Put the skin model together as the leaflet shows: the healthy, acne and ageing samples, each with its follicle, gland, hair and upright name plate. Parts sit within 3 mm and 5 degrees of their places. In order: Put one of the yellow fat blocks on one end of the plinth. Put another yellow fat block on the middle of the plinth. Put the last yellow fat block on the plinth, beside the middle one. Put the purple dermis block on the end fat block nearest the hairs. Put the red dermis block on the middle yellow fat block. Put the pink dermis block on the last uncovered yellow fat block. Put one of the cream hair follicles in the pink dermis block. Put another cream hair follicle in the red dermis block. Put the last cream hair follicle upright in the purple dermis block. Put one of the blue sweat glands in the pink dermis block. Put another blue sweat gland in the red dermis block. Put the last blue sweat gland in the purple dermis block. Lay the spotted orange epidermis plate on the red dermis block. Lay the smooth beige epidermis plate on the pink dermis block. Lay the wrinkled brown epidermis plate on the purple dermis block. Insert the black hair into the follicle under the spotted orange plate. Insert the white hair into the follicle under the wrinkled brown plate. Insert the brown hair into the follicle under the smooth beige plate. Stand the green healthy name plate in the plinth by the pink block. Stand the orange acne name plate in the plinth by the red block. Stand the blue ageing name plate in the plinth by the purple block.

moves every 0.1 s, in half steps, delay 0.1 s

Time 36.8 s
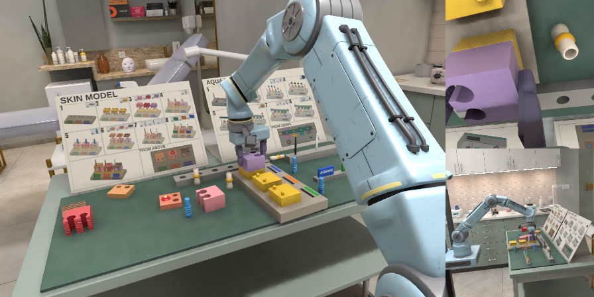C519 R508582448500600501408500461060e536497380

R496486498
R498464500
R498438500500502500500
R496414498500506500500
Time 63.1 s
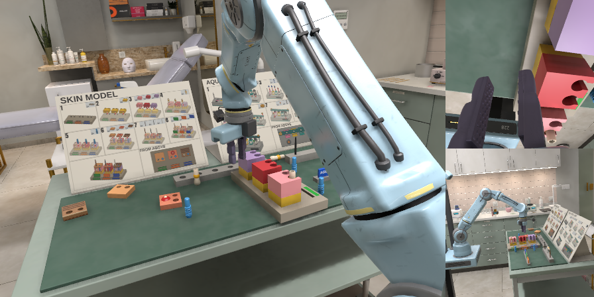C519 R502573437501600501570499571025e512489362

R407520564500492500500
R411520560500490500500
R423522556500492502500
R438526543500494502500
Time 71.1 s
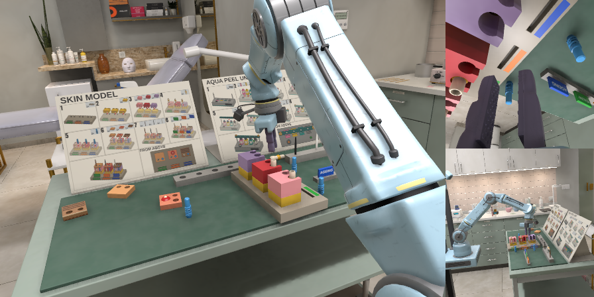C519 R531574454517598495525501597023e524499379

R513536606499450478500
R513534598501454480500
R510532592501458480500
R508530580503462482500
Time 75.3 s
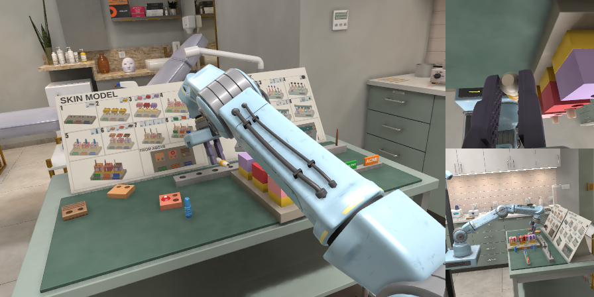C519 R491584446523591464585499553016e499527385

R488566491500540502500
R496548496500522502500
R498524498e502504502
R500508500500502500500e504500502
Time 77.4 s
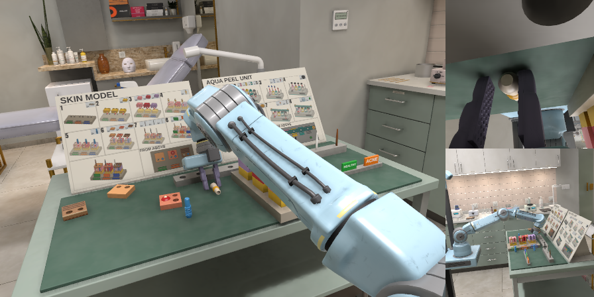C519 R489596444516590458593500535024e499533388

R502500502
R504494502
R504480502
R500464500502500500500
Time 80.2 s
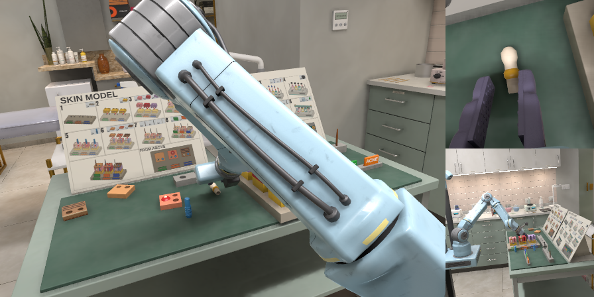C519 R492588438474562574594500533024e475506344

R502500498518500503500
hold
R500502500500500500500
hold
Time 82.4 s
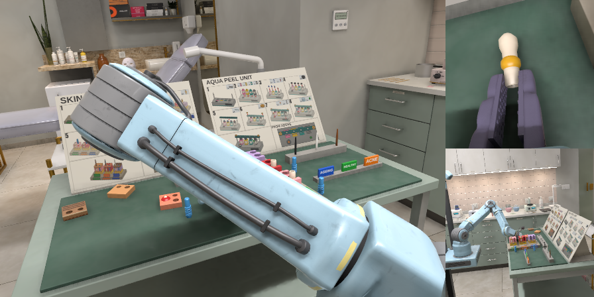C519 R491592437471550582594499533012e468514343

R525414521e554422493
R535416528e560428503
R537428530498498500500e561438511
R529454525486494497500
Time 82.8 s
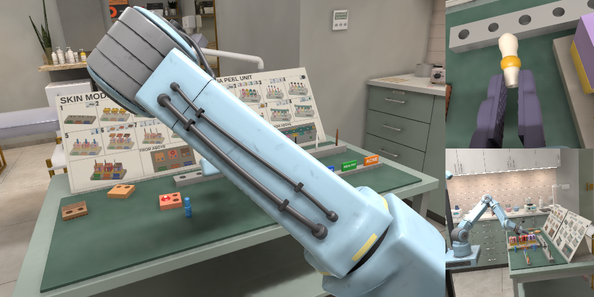C519 R497575441471550582594499534012e481499343

R521480513474490491500
R516486509469488487500e591438518
R514488505471488487500e583450516
R510488506473490487500
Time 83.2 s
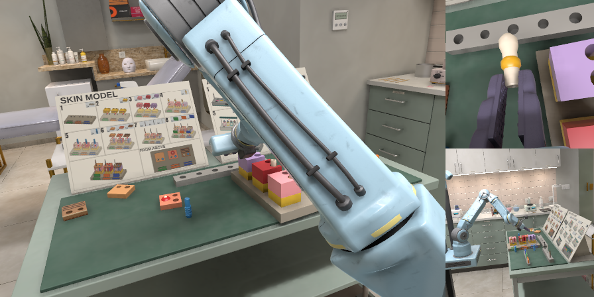C519 R501570445470565569591500540012e498487347

R508492504475490487500
R510494504475490487500e505504514
R512494503473490485500e483518515
R510496502473490485500e473526517
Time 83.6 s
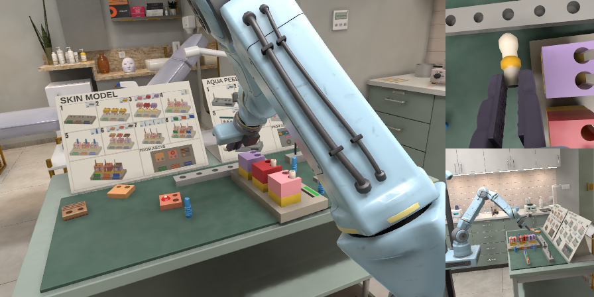C519 R504568446472580553588499547012e501486350

R512494503469486481500e469536525
R516492503463482476500e480540537
R520492505459482472500
R526488507456482468500
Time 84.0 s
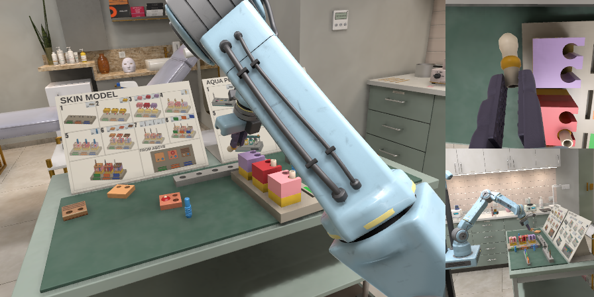C519 R507566446481594529582499557012e497494357

R528486509452480462500
R528486509452478458500
R530488509456478458500
R531490511460480460500
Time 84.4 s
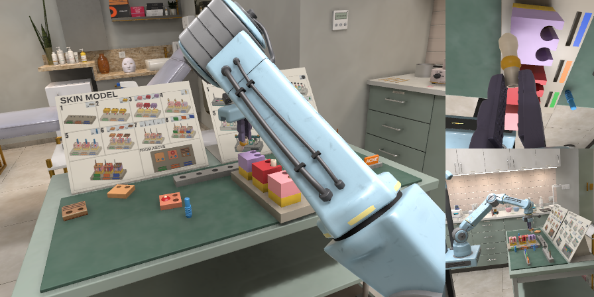C519 R513563448508600494572498569012e500505371

R529494511462480460500
R527508511464480462500
R518520509472484467500
R510516506485492481500
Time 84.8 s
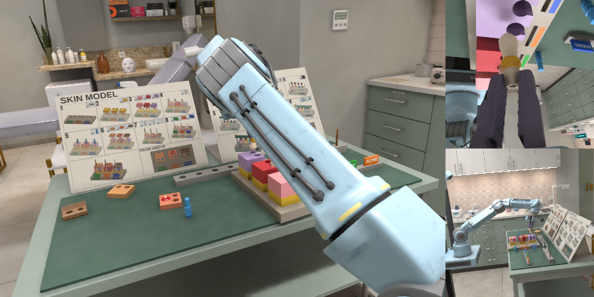C519 R519563450538588472562499579012e502519383

R502506500494496494500
hold
hold
hold
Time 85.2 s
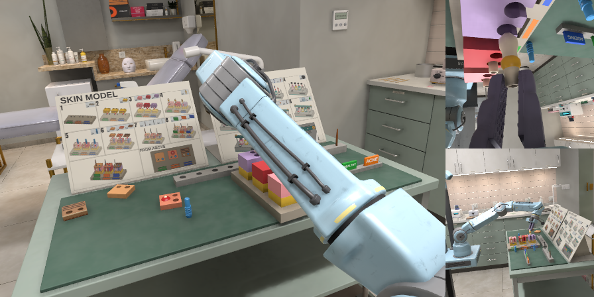C519 R520564450543585469559499580012e502521384

R500502500498500498500
R500504500
R500508500498500498500
R500508498
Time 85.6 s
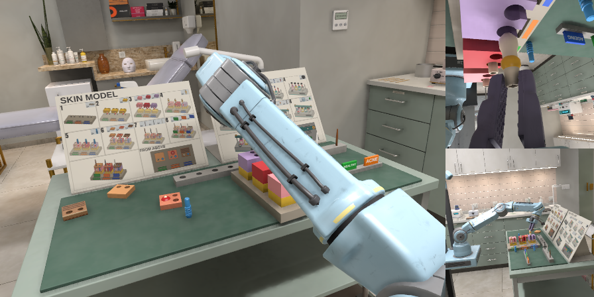C519 R520565450544584468559499580012e502522385

R500510500
R500510500
R500512500
R500510500
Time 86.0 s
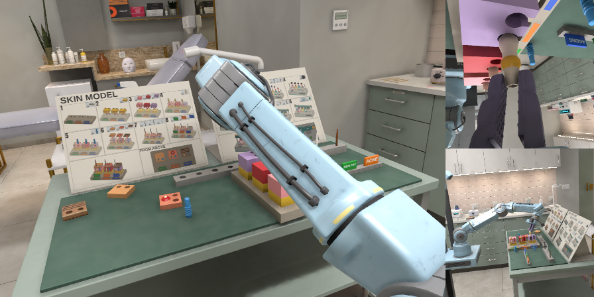C519 R520567450544584468559499580012e502523385

R500510500
R500510500
R500510500
R500510500
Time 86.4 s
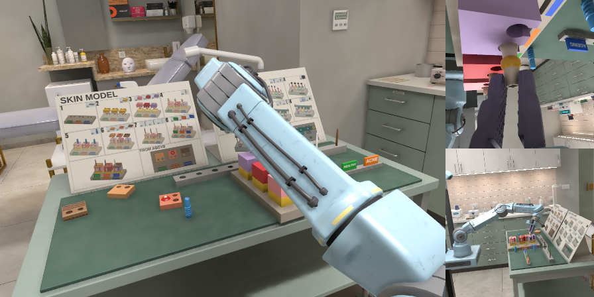C519 R520569450544584468559499580012e501523385

R500510500
R500510500
R500510500
R498512500
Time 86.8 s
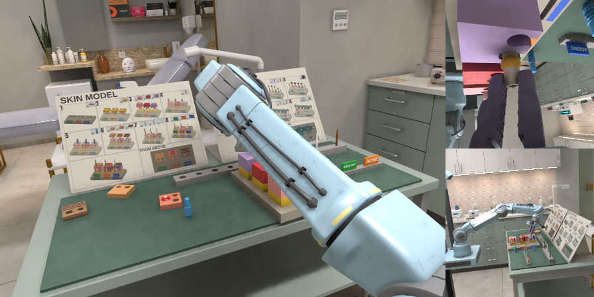C519 R520572450544584468559499580012e501524385

R500512500
R500510500
R500510500
R500510500
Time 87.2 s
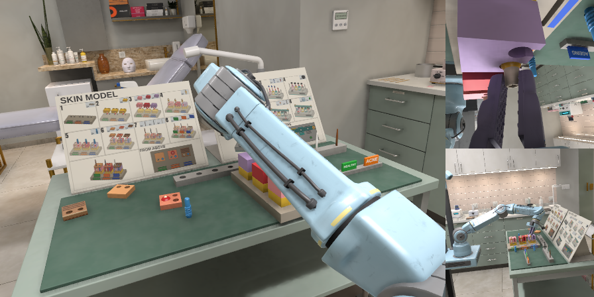C519 R520574450544584468559499580012e500525385

hold
R500502500
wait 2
R500502500500500500510
R500502500500500500508
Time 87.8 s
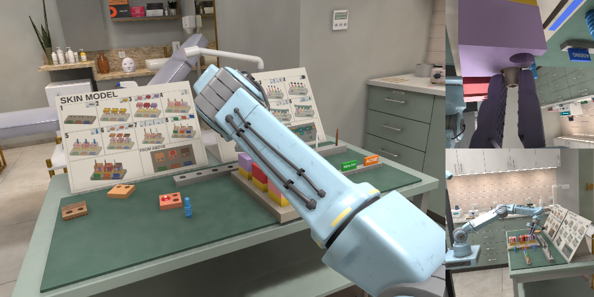C519 R520575450544584468559499580013e500525385

hold
hold
hold
R502498502
R502492504
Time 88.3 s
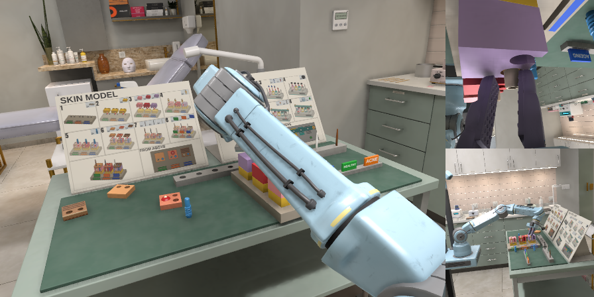C519 R520575450544584468559499580020e500525385

R502474502
R508464504504502506500
R535476514513504519500
R565500529521504531500
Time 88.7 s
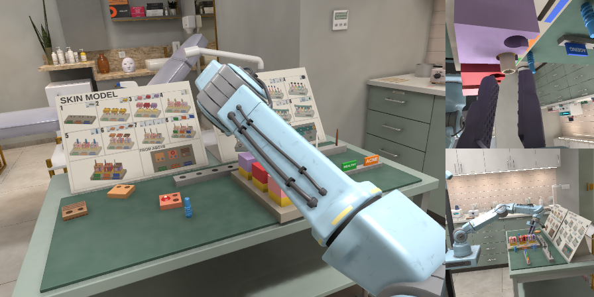C519 R521569451541586470560499580020e504521385

R584522536528504537500
R588536538532506539503
R580540536530506537500
R568540533526504533500
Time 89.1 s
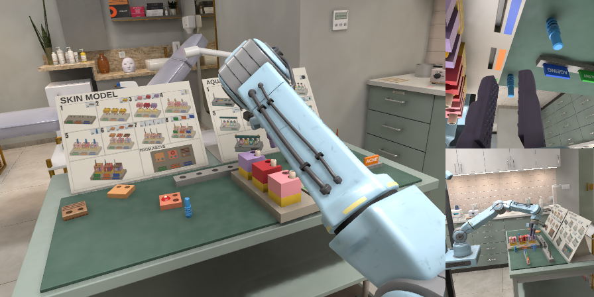C519 R539575459516598488563500577023e516513386

R547536522519502523500e535496510
R527530513513502513500e516502507
R510518506506500506500
hold
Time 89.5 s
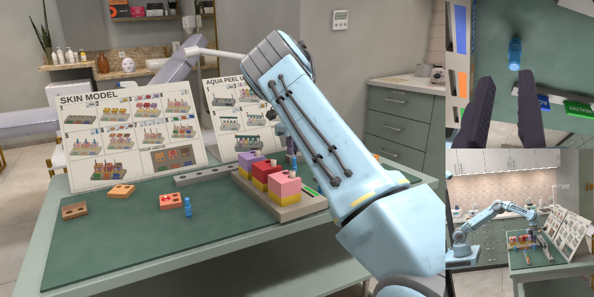C519 R548582463501600499565500576023e521512388

hold
hold
R500514500
R498528500
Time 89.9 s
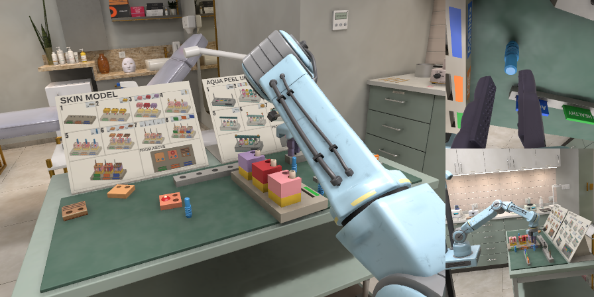C519 R548582463500600500565500576023e521513388

R498530498
R498520496
R498510496
hold
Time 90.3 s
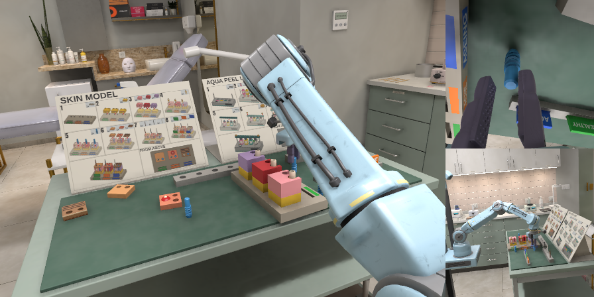C519 R548587462500600500564500576023e520514388

hold
R500500500500500500483
hold
hold
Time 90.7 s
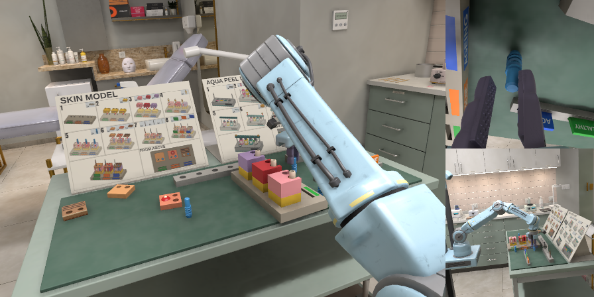C519 R547588462500600500564500576016e520514388

hold
hold
hold
hold
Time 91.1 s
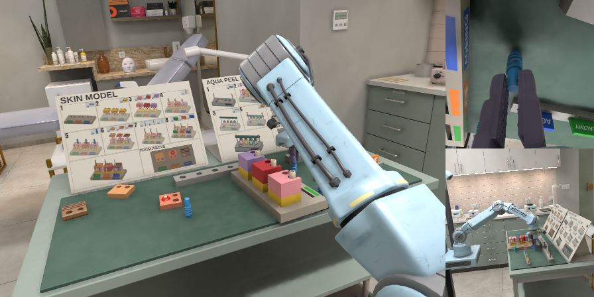C519 R547588462500600500564500576010e520514388

hold
R500478498
R498456492
R489440469500498500500
R479436443500496500500
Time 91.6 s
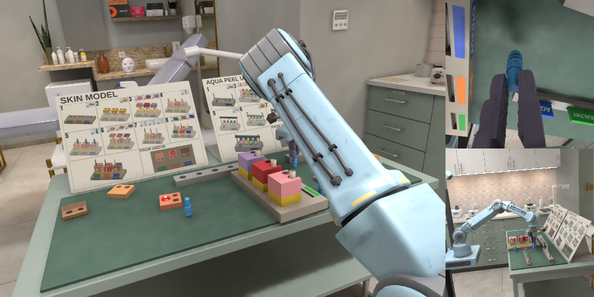C519 R547580459500600500564500577010e519509385

R472442419500496500500
R467450403498496500500
R465460398498496500500
R463464396498496500500
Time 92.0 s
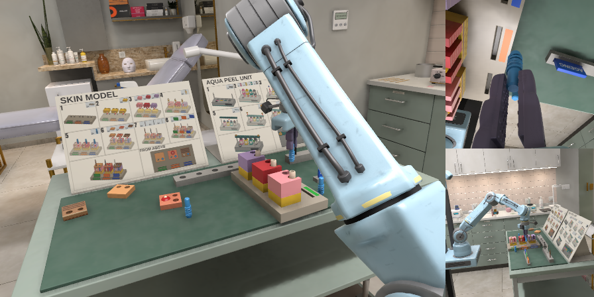C519 R540569440500600500561500579010e513492367

R465470402498496500500
R470478413
R477494435500498500500
R486508461
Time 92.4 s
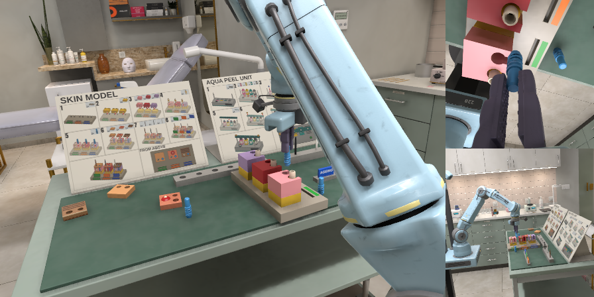C519 R533564422500600500560500580010e511481350

R493508480
hold
hold
hold
R500502500
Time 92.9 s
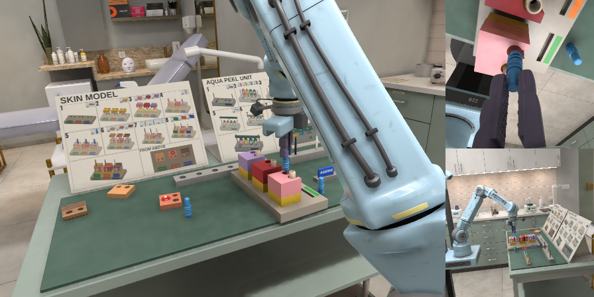C519 R532565419500600500560500580010e511480348

R500504500498500500500
R500508500
R500510500
R500512498
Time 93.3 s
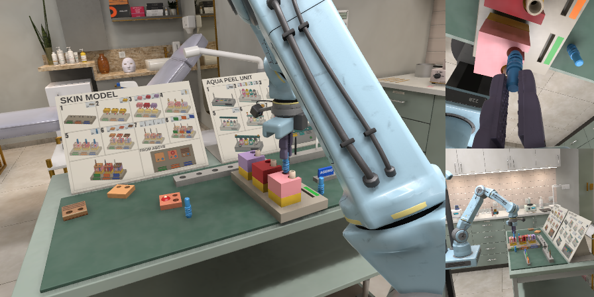C519 R532567419500600499560501580010e511481349

R500512500
R500512500
R500510500
R498510500
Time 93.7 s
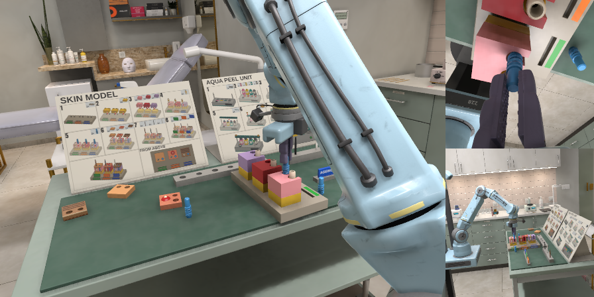C519 R532569419500600499560501580010e510481350

R498510500
R500512500
R502512500
R500512500
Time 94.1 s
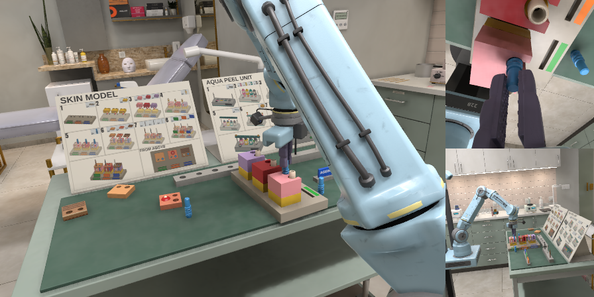C519 R532572419500600499559501580010e510482351

R500510500
R500510500
R500512500
R500512500
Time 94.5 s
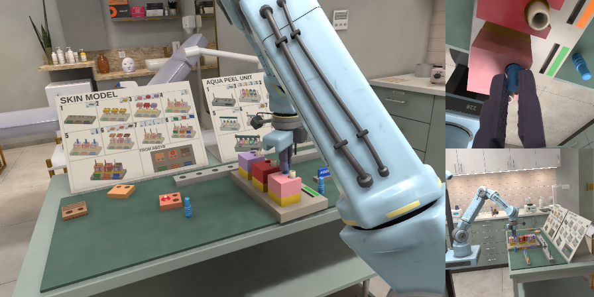C519 R532574419500600499560501580010e509483352

R500510500
R500508500
hold
hold
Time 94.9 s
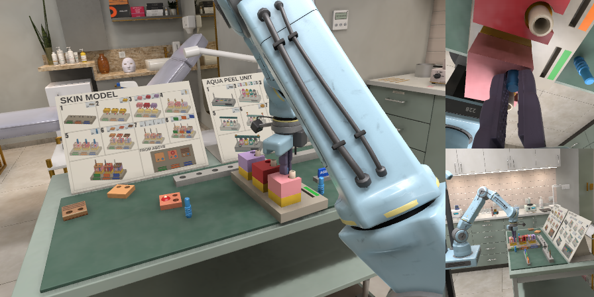C519 R532576419500600499560501580010e509484353

R500502500500498500510
R500502500500498500507
hold
hold
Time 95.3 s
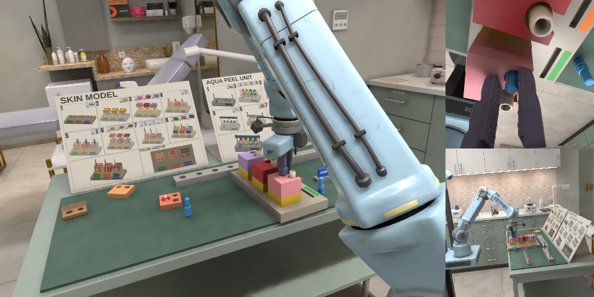C519 R532576419500600499559501581018e509484353

hold
R500498502
R502494504
R502478502
R506466502
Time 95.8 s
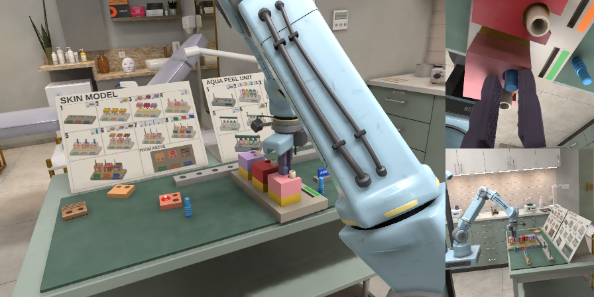C519 R533574420500600499559501581018e509483352

R524468507500502500500
R547486516500504500500
R567512525500506500500
R579534528500506498505
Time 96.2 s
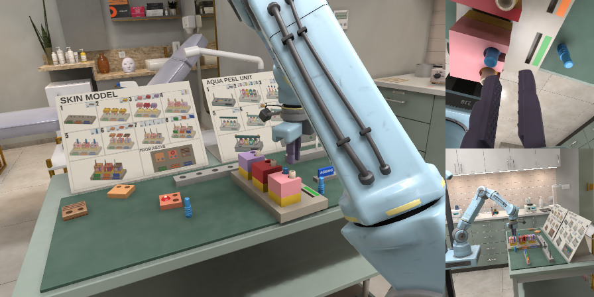C519 R542571422500600499561501579018e514483355

R577544526502506498500
R563542521502504500500
R543536514
R524530509500502500500
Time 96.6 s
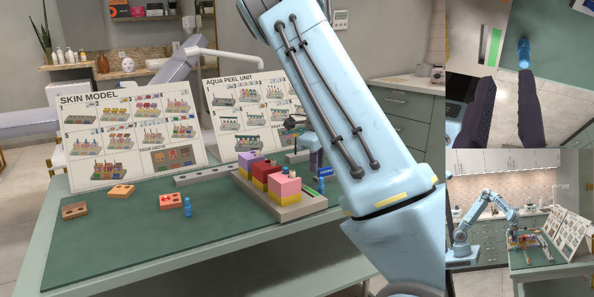C519 R556580427500600500563500577023e519489366

R510516502
hold
hold
hold
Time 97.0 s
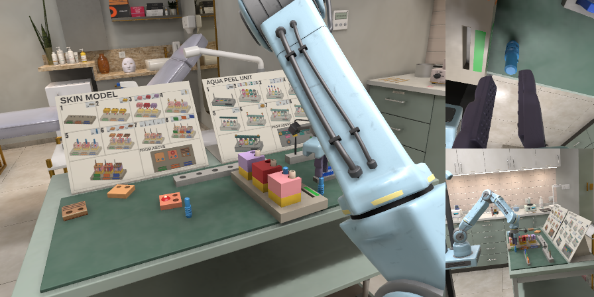C519 R557582427500600500564500577023e519490367

R500514502
R500528502500502500500
R498528498
R496520494
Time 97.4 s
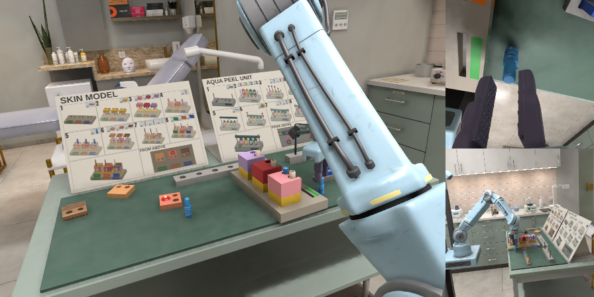C519 R557586427500600500565500576023e519492369

R498510496
hold
hold
R500500500500500500484
hold
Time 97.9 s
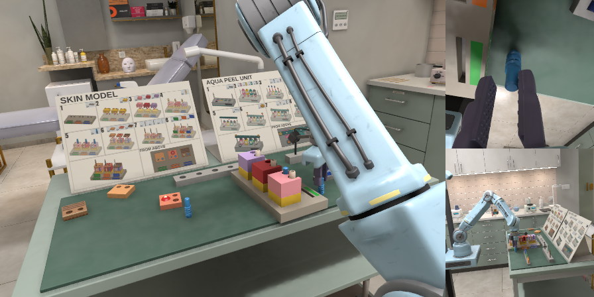C519 R556588427500600500565500576023e518492370

hold
hold
hold
hold
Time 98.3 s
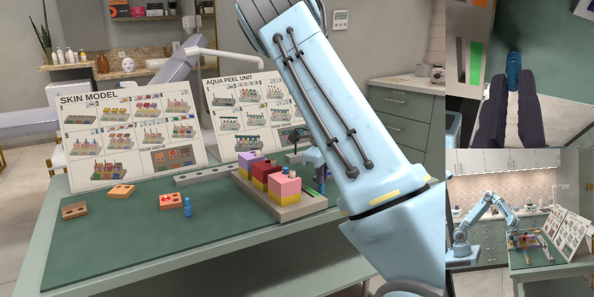C519 R556588427500600500565500576010e518492370

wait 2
R500482500
R498462502
R488442505502498500500
R474432509500496500500
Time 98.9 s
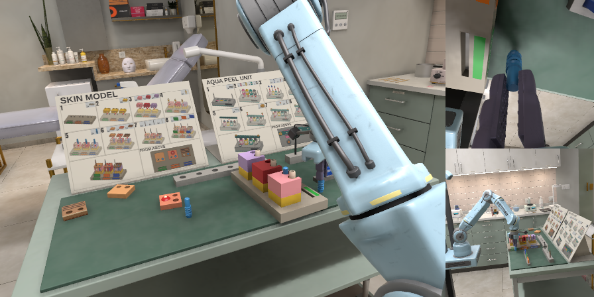C519 R556582427500600500564500577010e519489366

R453430514500496500500
R433440523500496500500
R417452528500496498500
R411466528500496500500
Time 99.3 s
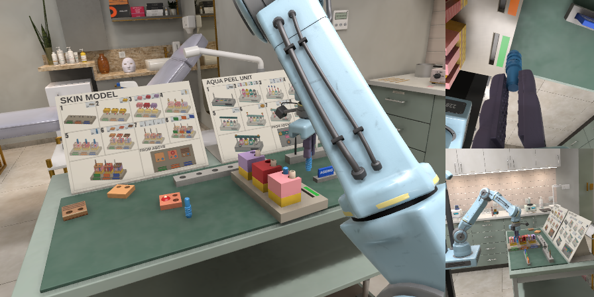C519 R544568431500600500562499578010e514486360

R417478526500496500500
R431488523
R449500518500498500500
R468510509
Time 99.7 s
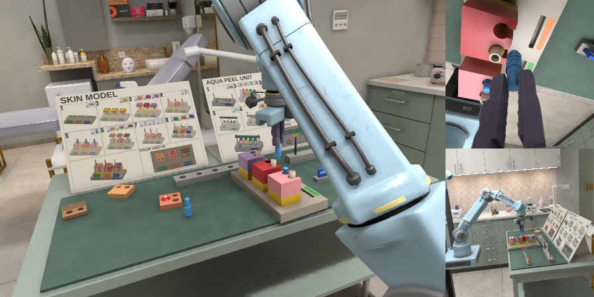C519 R527564437501600500560499580010e508489361

R486508505
hold
hold
hold
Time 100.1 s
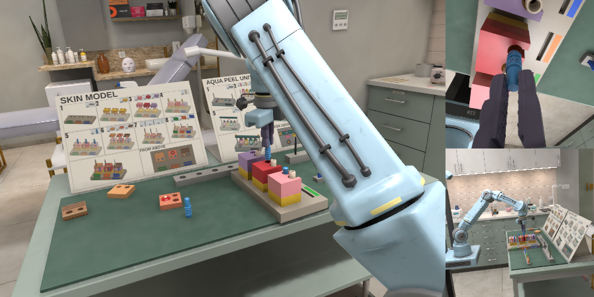C519 R525565438501600500560499580010e507490361

R500502500
R500504500500498500500
R500508500
R500510500
R500510500
